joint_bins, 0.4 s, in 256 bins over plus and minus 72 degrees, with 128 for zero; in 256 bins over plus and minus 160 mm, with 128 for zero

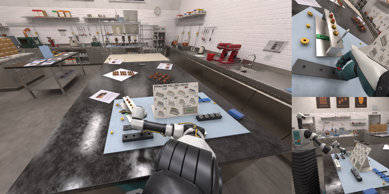R joints -14 53 115 13 -88 86, 359 -510 68, 2 -1 -100, 40 -92 2, 7, tips 15 33 124, 24 53 125, 6 57 126, -10 40 60, -21 40 54. Torso joints 445. Base. Head -58 34. Camera 36 -81 666, 43 -70 -57, -85 -53 0

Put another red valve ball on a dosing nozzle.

150 129 113 124 120 127 0 128 128 128 128 128 128 128 128 128 128 129 127 128 129 126 128 128 128 128 128 128
